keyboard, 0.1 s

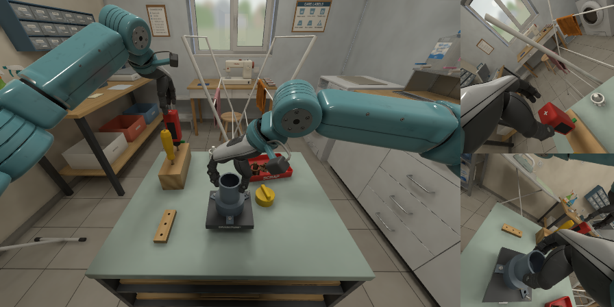R -1 283 279, 0 100 1, -90 0 43, 44, tips 15 17 124, 24 76 125, 7 77 125. L -201 178 526, -1 100 5, 6 5 -100, 64, tips 15 -7 125, 24 -87 126, 6 -86 126. Base. Head 0 35. Camera 1284, 0 57 82, 100 0 0

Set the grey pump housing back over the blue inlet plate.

R> x15
